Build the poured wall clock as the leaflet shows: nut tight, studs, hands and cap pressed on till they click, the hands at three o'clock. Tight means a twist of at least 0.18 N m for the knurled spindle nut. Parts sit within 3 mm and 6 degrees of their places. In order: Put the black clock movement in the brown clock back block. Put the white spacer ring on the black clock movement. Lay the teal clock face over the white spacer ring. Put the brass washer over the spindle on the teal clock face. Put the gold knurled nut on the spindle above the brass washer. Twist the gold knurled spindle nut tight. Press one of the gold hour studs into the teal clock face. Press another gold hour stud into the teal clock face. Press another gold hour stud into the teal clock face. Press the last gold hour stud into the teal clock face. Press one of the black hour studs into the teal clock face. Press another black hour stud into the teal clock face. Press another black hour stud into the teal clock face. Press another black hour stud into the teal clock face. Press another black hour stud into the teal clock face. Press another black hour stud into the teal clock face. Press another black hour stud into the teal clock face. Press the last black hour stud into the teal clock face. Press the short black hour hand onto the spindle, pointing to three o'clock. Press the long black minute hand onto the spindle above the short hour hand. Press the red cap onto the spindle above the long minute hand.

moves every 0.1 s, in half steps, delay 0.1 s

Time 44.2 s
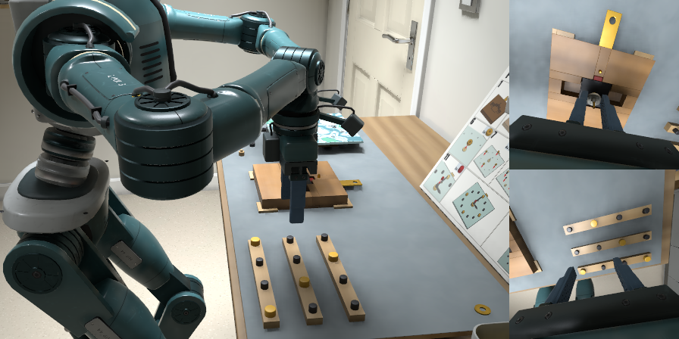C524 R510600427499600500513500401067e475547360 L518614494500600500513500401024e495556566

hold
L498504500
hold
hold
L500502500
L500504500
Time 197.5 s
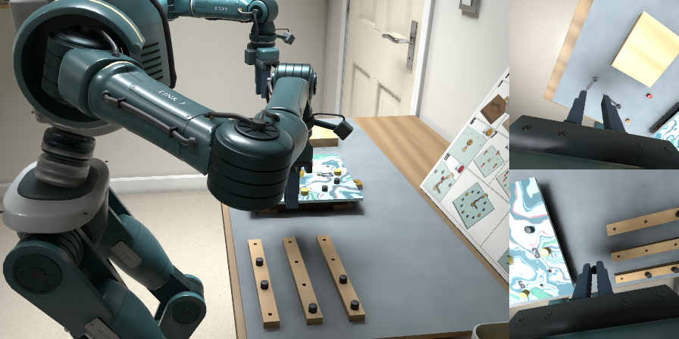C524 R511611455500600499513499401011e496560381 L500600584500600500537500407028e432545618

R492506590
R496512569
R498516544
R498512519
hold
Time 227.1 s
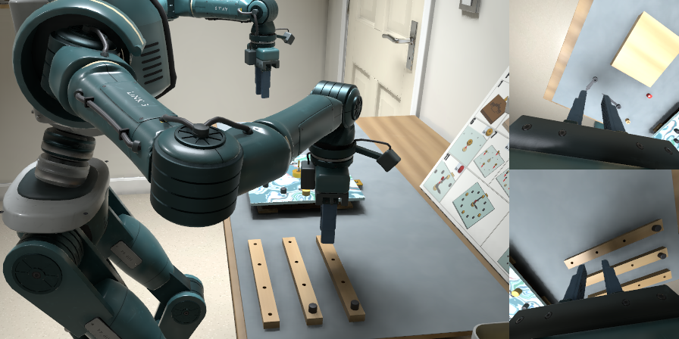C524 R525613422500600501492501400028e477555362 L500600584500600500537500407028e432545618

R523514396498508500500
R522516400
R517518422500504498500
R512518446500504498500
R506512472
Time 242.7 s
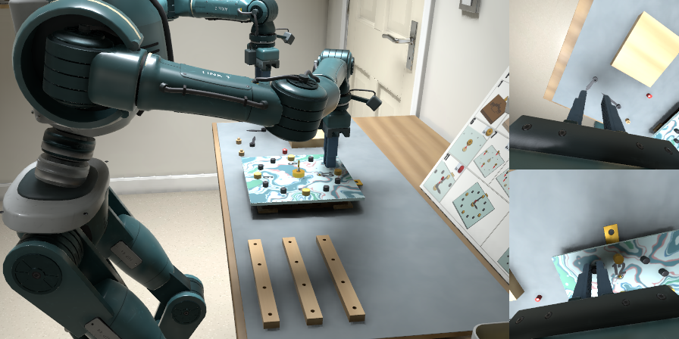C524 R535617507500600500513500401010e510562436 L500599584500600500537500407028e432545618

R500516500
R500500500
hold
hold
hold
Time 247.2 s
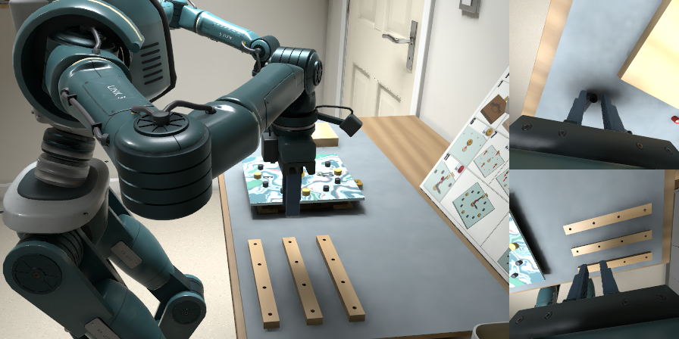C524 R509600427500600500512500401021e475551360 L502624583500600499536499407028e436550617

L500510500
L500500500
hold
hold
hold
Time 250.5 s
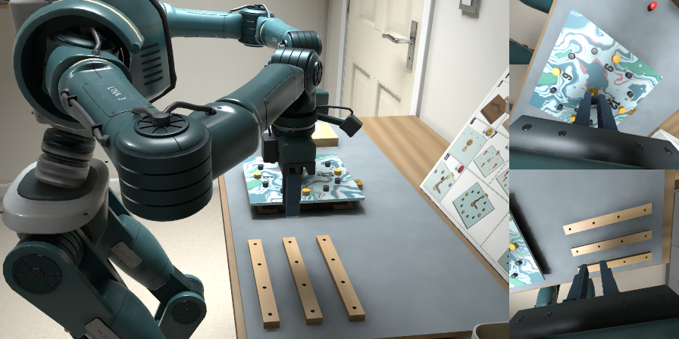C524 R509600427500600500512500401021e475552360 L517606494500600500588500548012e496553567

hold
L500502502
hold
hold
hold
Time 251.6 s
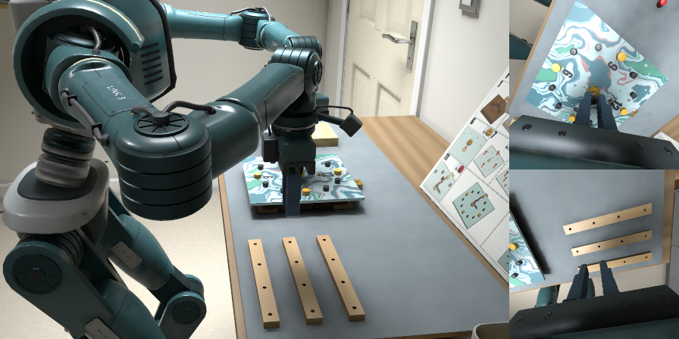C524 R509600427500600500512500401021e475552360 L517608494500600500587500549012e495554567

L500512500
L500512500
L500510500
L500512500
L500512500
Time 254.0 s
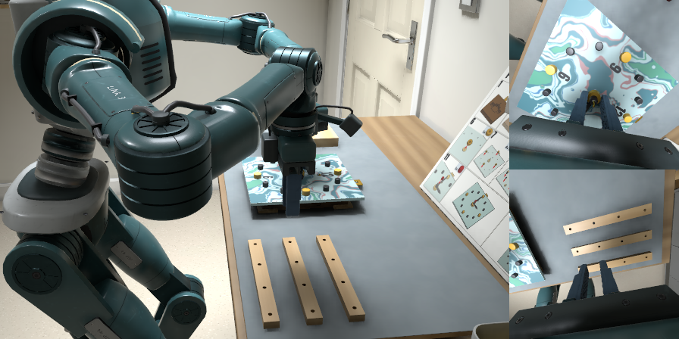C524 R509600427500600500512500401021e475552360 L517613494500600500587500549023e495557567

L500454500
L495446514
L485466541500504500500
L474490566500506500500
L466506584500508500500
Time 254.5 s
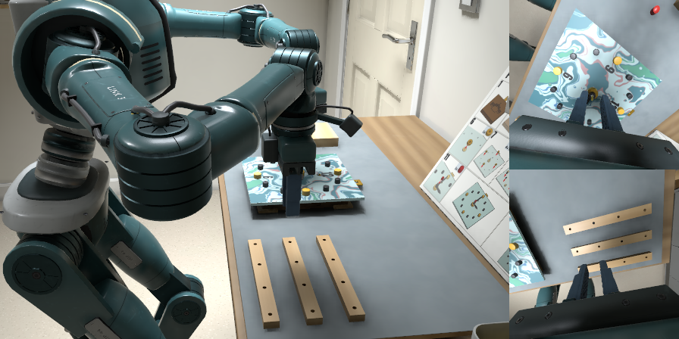C524 R509600427500600500512500401021e475552360 L515604500501600500588500547023e492552575

L462516593500508502505
L463520595500508502500
L463522595502510501497
L462524593502510501500
L462526593500508502500
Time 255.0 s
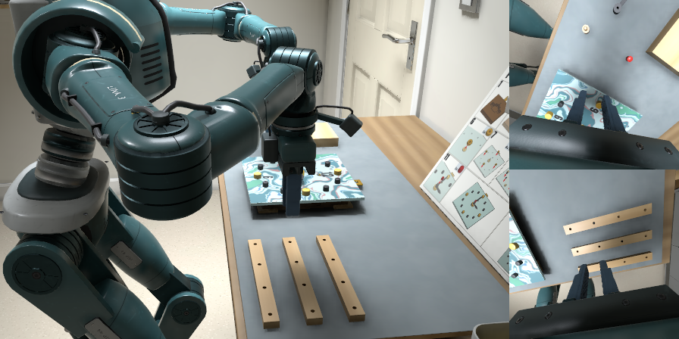C524 R509600427500600500512500401021e475552360 L506608523501600500591500541028e479554594

L462528593500508500500
L462530591500508500503
L464532591500508502500
L471534577502508501500
L479532552502506500496
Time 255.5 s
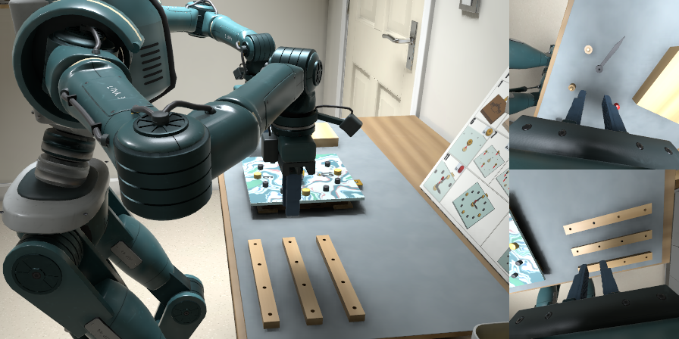C524 R509600427500600500512500401021e475552360 L496616548500600499594500533031e455554611

L488524529
hold
L500502502
hold
hold
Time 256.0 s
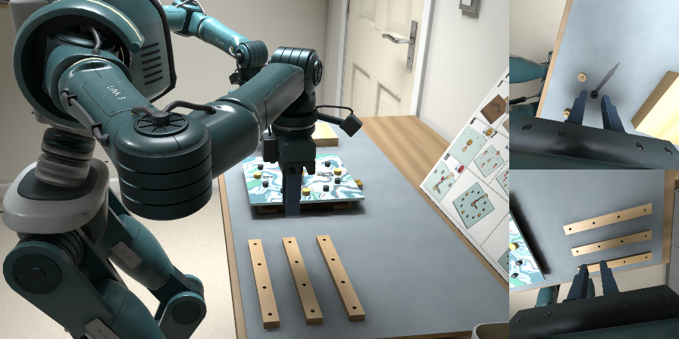C524 R509600427500600500512500401021e475552360 L493621555500600500595500531027e447554614

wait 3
L500502498500502500500
L501506498
L500510498
L500510500
L500510500
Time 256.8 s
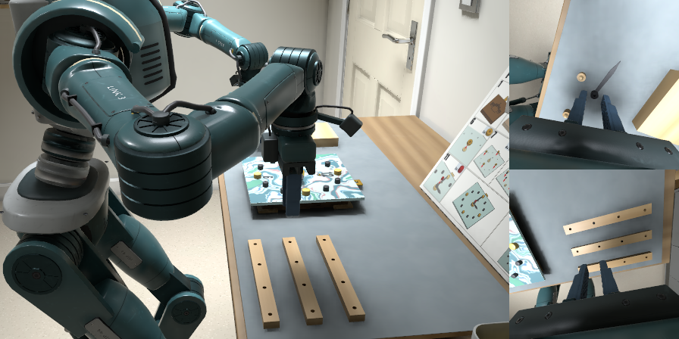C524 R509600427500600500512500401021e475552360 L494622555500600500595500530027e447554613

L500512500
L498512500
L500512500
L500512500
L500500500
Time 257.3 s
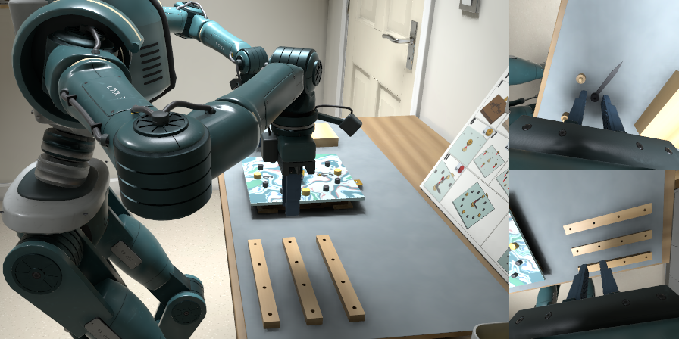C524 R509600427500600500512500401021e475552360 L494625555500600500595500530027e448555613

hold
hold
hold
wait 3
L500498500500500500482
hold
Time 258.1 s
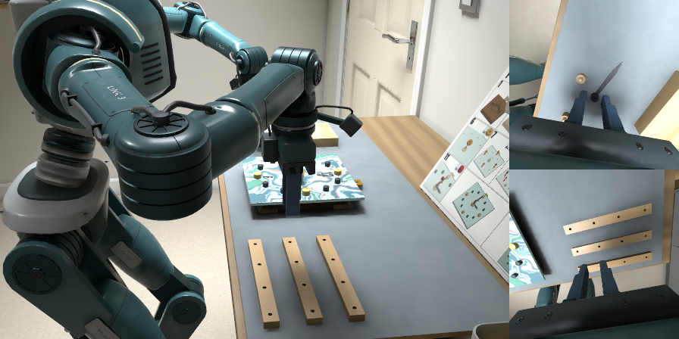C524 R509600427500600500512500401021e475552360 L494625555500600500595500530027e448555613

hold
hold
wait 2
L500498500500500500496
L500488500
L503478495500504500500
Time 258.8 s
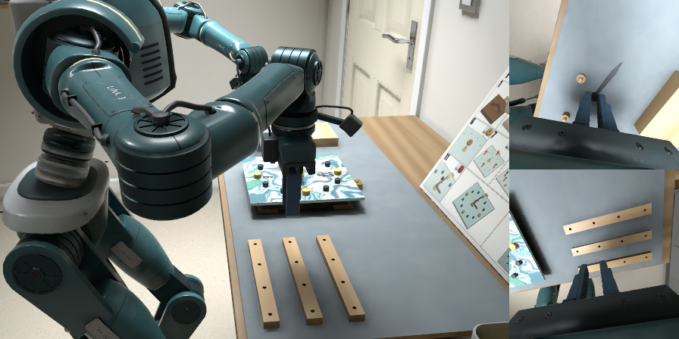C524 R509600427500600500512500401021e475552360 L493624555500600500595500530012e448555613

L511466475500518500500
L520460446500534502500
L534460416500552502500
L543462393498566500500
L545464385498572500500
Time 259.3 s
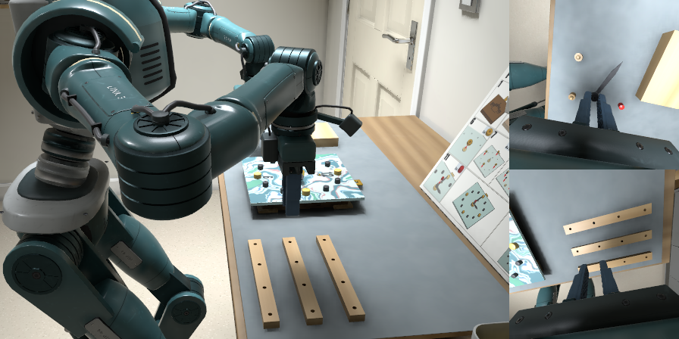C524 R509600427500600500512500401021e475552360 L498615544500600500600500506012e459555609

L544466383500574500500e607490413
L544470383500574500500e598486403
L544474383500574500500e585486400
L545480385498572499500
L542486391498568499500
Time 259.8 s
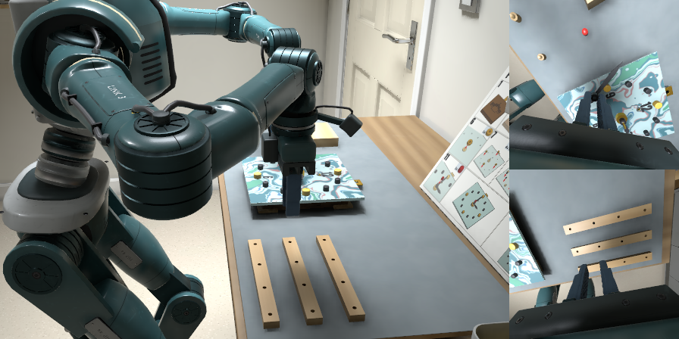C524 R509600427500600500512500401021e475552360 L510607513499600501581501441012e487553584

L530498419498552500500
L521506448500534500500
L511508475500518498500
hold
hold
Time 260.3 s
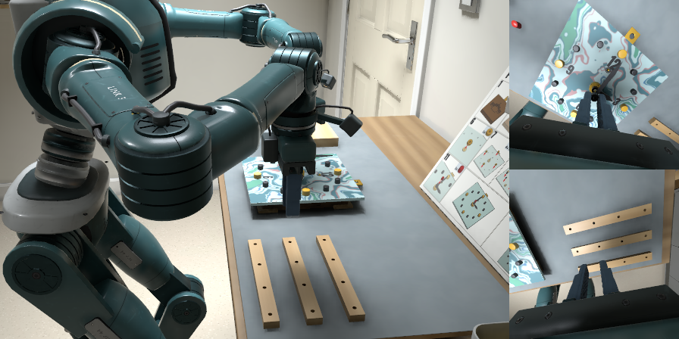C524 R509600427500600500512500401021e475552360 L517606493500600501549501413012e496552566

hold
hold
L502502501
hold
L502506500
L500510500
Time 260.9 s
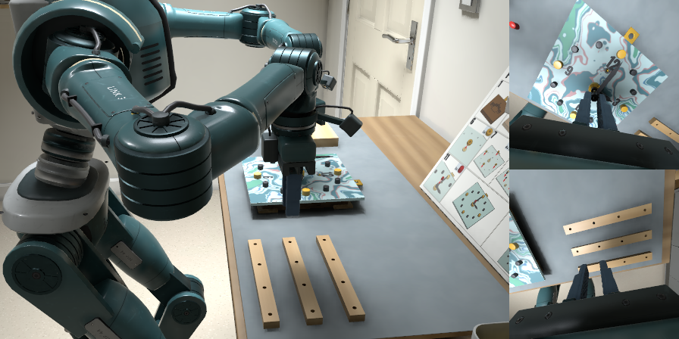C524 R509600427500600500512500401021e475552360 L517606493500600500549500413012e496552566

L500512500
L500512500
L500514500
L500512500
L500512502
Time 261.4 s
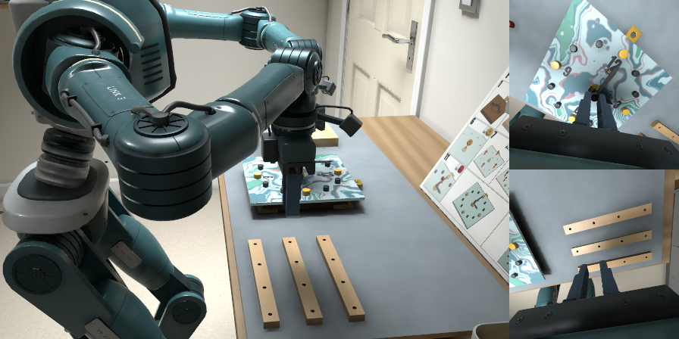C524 R509600427500600500512500401021e475552360 L517609493500600500549500413012e496554566

L500512502
L500512500
L502512500
L502516501
L500500500
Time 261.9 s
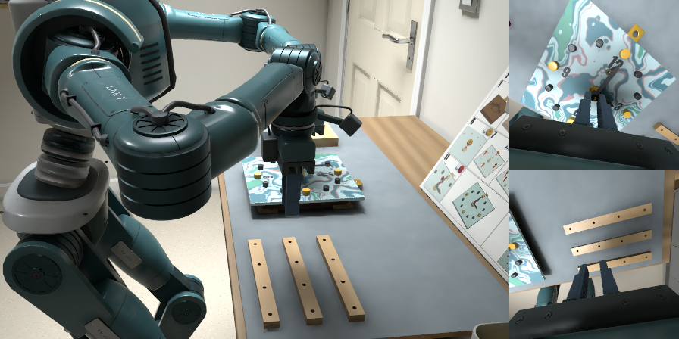C524 R509600427500600500512500401021e475552360 L517611493500600500549500413012e496555566

hold
hold
hold
hold
hold
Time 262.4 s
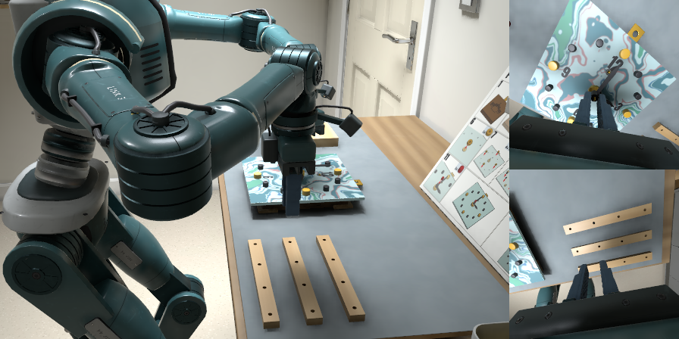C524 R509600427500600500512500401021e475552360 L517611493500600500549500413012e496555566

L502500501
hold
hold
L502500501500500500514
L502500501500500500511
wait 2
L498492499
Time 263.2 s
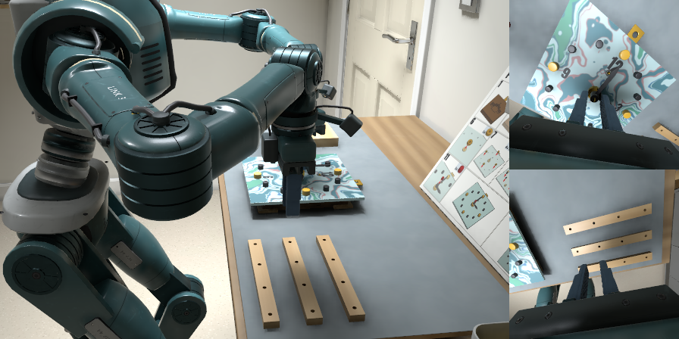C524 R509600427500600500512500401021e475552360 L517611494500600500549500413023e496555566

L500472498
L499460506
L497468531500494500500
L495486559500486500500
L494504579500482500500
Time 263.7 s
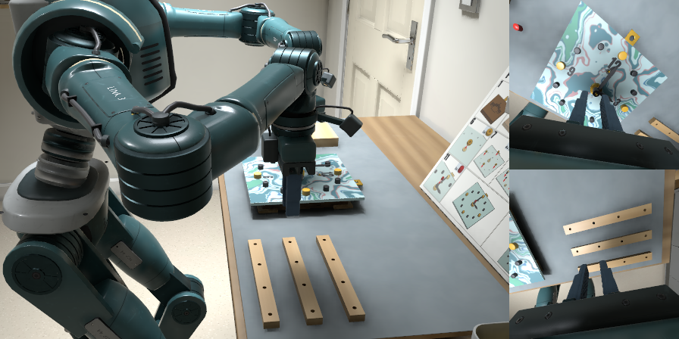C524 R509600427500600500512500401021e475552360 L517605496500600500550500414023e495551569

L492516590500478500500
L491524594500478502500
L492526596500478502504
L491530594500478500500
L491532593500478500500
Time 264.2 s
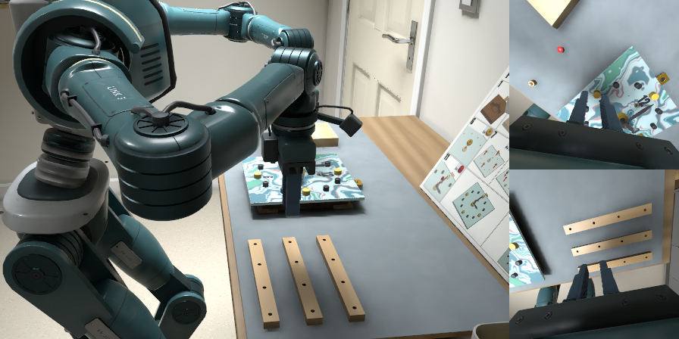C524 R509600427500600500512500401021e475552360 L515609520500600500566500425023e483553589

L492536588500480500497
L494538579502482500500
L495536557502486500500
L498528535500492500500
L499514515
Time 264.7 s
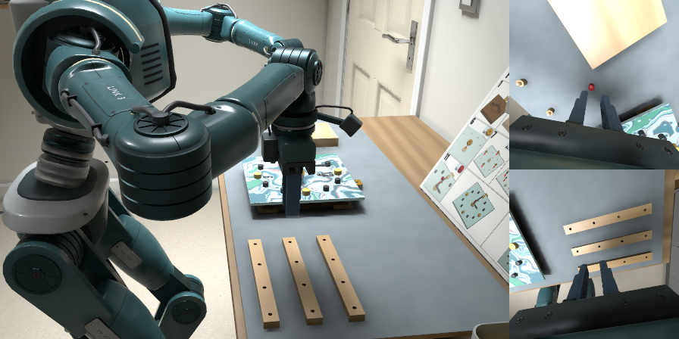C524 R509600427500600500512500401021e475552360 L513618542500600500578500438024e469556602

L501504504
hold
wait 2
L500502502
L503504503
L501508504
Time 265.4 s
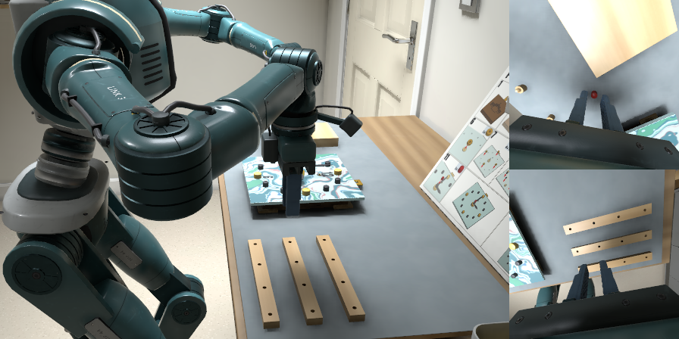C524 R509600427500600500512500401021e475552360 L514620544500600500579500439024e467556603

L500510500
L500512500
L500512500
L498512500
L500510500
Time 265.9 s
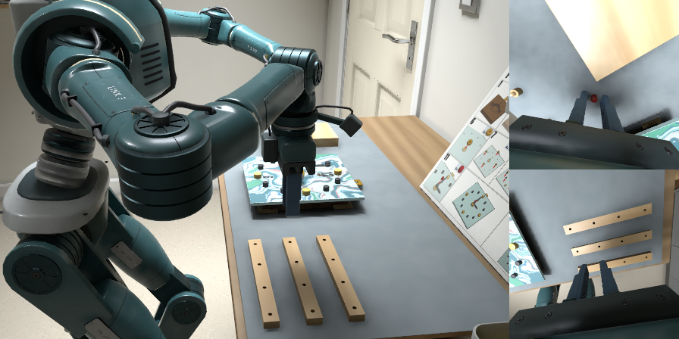C524 R509600427500600500512500401021e475552360 L514623544500600500579500439024e467558603

L500510500
L500512500
L500500500
hold
hold
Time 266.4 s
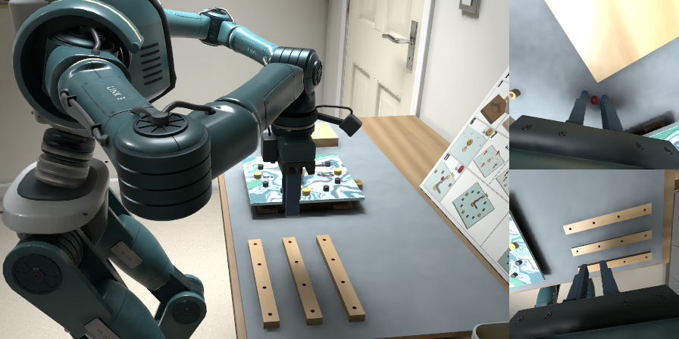C524 R509600427500600500512500401021e475552360 L514624544500600500579500439024e467558603

hold
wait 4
L500498500502500500484
hold
hold
hold
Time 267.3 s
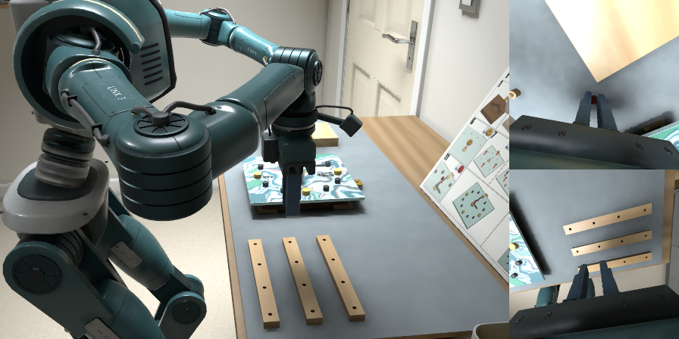C524 R509600427500600500512500401021e475552360 L514624544500600500579500439011e467558603

L500498500
L500488500500500502496
L501476496500502500500
L503466477500504500500
L504460454498506500500
L506458431500510500500
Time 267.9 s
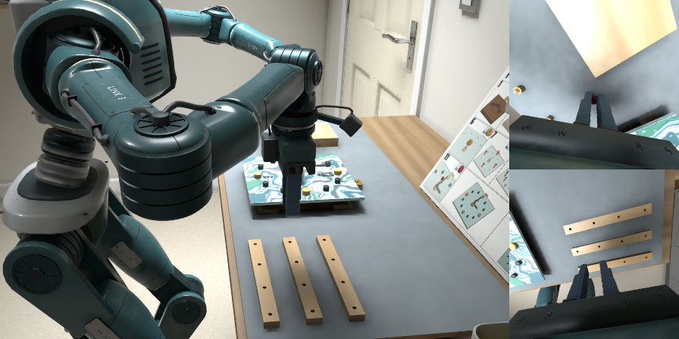C524 R509600427500600500512500401021e475552360 L514620542500600500578500438011e469557602

L507462416500512500500
L507466408500514500500
L509468407500514500500
L509470406498514500500
L509474406498514500500
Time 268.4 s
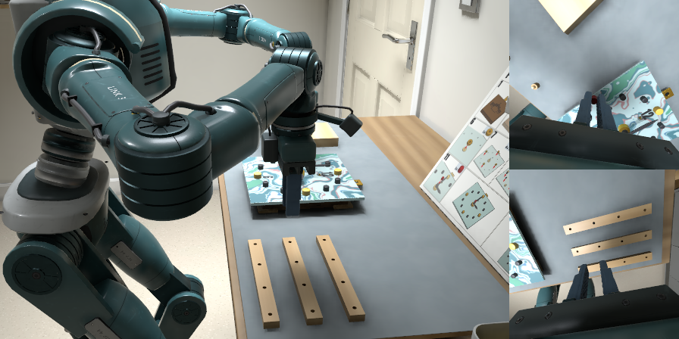C524 R509600427500600500512500401021e475552360 L515610520500600501571500429011e483555588

L507480406500514500500
L506486410500512500500
L506496431500510498500
L504506454500506498500
L501508477
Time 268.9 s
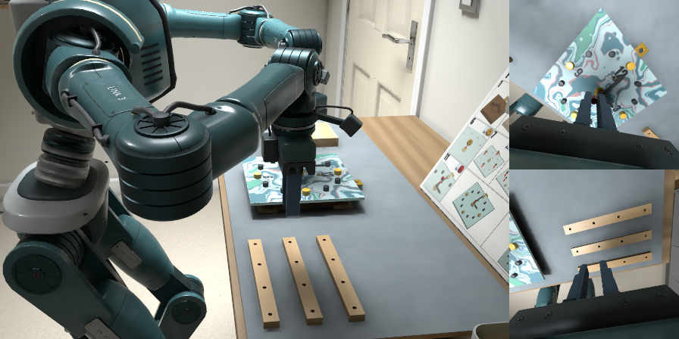C524 R509600427500600500512500401021e475552360 L517605495500600501561500421011e495554567

L501504494498502500500
hold
hold
hold
L502502501
L505504505
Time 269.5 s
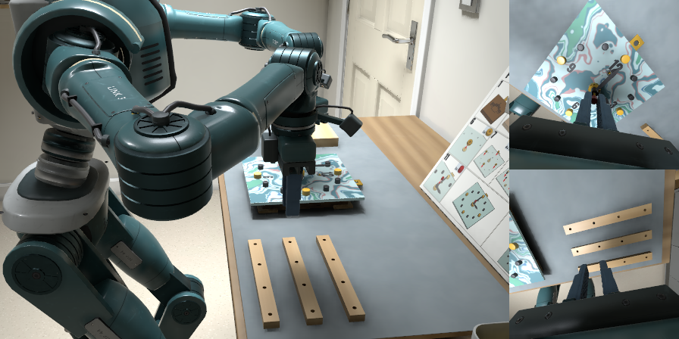C524 R509600427500600500512500401021e475552360 L517606494500600500560500420011e496554566

L505506503
L502510501
L500512500
L500512500
L500512500
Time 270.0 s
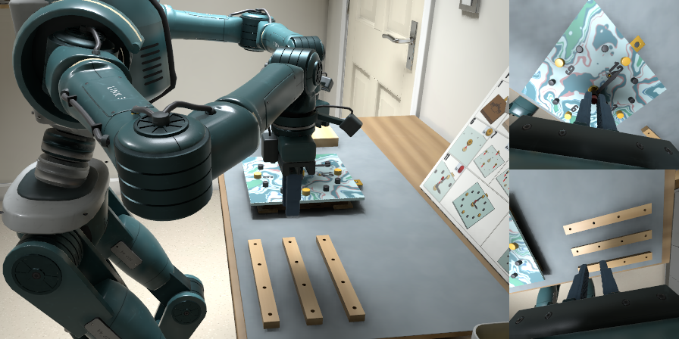C524 R509600427500600500512500401021e475552360 L518608494500600500560500420011e495555566

L500512500
L500514502
L500500500
hold
hold
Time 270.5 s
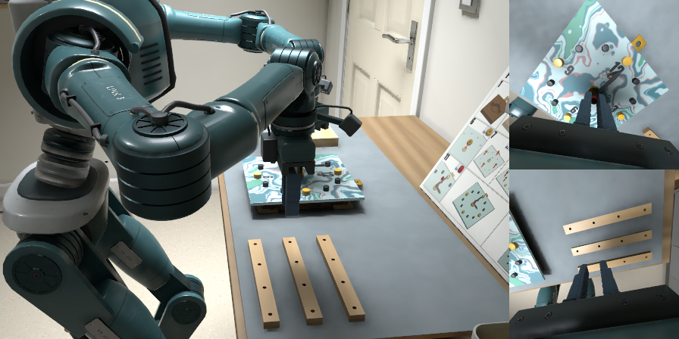C524 R509600427500600500512500401021e475552360 L518609494500600500560500420011e495556567

hold
hold
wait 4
L502498501500500500515
L502498501500500500510
hold
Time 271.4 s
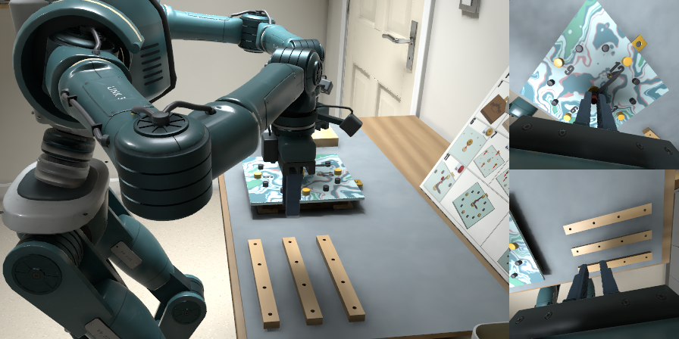C524 R509600427500600500512500401021e475552360 L518609494500600500560500420016e495555566

hold
L498490500
L498472499
L495454497500504500510
L491442496500514500500
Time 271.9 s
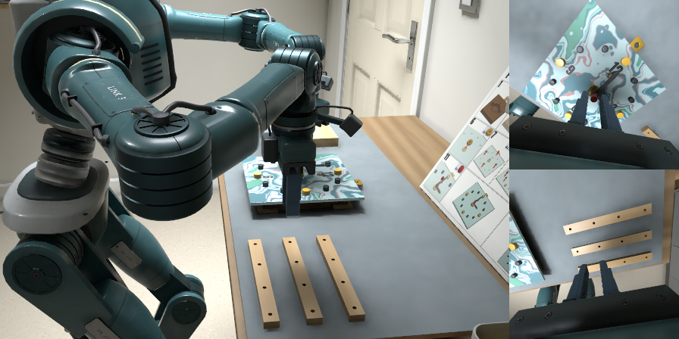C524 R509600427500600500512500401021e475552360 L518606494500600500560500420021e496554567

L485436495500524500520
L480434492500528500500
L480434492500530502516
L480436492500530502500
L480442492500526500511e501454494
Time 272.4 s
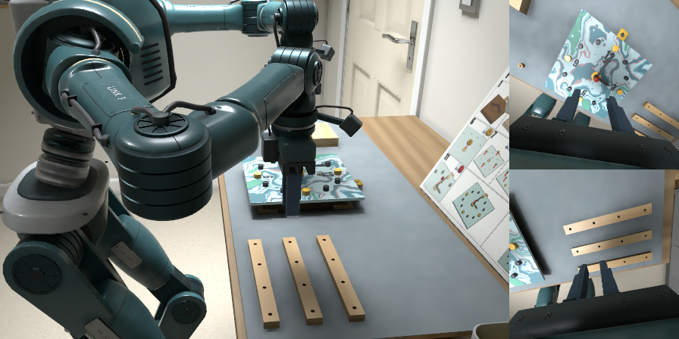C524 R509600427500600500512500401021e475552360 L514589493500600500542500409053e496545566

L484450493500522500500e499454496
L489466496500516500500e499464494
L496486499
hold
hold
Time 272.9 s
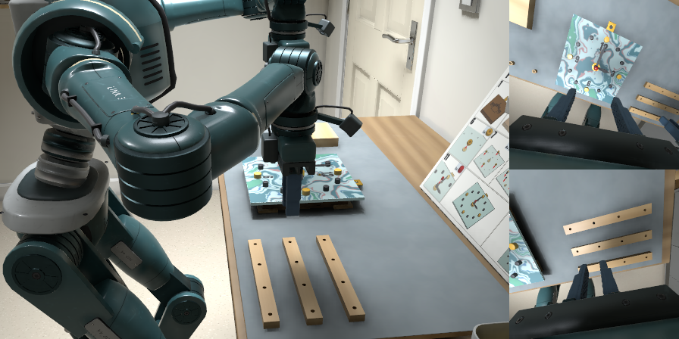C524 R509600427500600500512500401021e475552360 L510578492500600500526500403064e496536565

hold
hold
hold
hold
hold
